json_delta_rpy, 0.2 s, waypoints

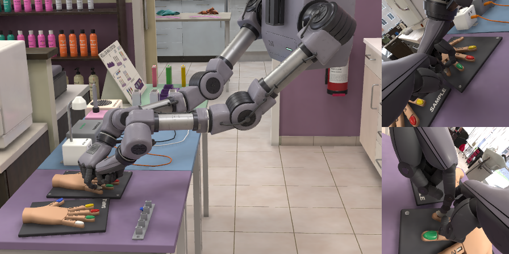R 684 -49 28, 5 3 -100, 86 51 6, 2, tips 15 33 109, 22 56 110, 5 45 63, -12 42 56, -28 40 51. L 639 15 44, -1 -13 -99, -66 74 -9, 0, tips 27 -83 88, 26 -110 121, 5 -41 64, -11 -37 59, -27 -37 55. Base. Camera 910 1621 739, -29 -91 -30, -95 32 -2

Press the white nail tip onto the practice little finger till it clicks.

{"right": {"position": {"x": -0.2, "y": 0.3, "z": -0.2}, "rotation": {"roll": 0.1, "pitch": 0.0, "yaw": 0.0}, "grip": 0.01, "thumb": {"thumb_x": 2.0, "thumb_y": 12.0, "thumb_z": -6.1}, "index": {"index_x": -1.0, "index_y": -11.0, "index_z": -7.0}, "middle": {"middle_x": 0.0, "middle_y": 0.2, "middle_z": 0.7}, "ring": {"ring_x": 0.0, "ring_y": 0.0, "ring_z": -0.1}, "little": {"little_x": 0.2, "little_y": 0.2, "little_z": 0.6}}, "left": {"position": {"x": 0.5, "y": -1.2, "z": -0.7}, "rotation": {"roll": 0.0, "pitch": -0.1, "yaw": 0.0}, "thumb": {"thumb_x": 0.1, "thumb_y": 0.2, "thumb_z": 0.0}, "index": {"index_x": 0.2, "index_y": -0.5, "index_z": 0.2}, "middle": {"middle_x": 0.0, "middle_y": 0.6, "middle_z": 0.4}, "ring": {"ring_x": 0.1, "ring_y": 0.0, "ring_z": -0.1}, "little": {"little_x": 0.3, "little_y": -0.1, "little_z": -0.1}}, "base": {"forward": 0.0, "left": 0.1, "turn_left": 0.0}}
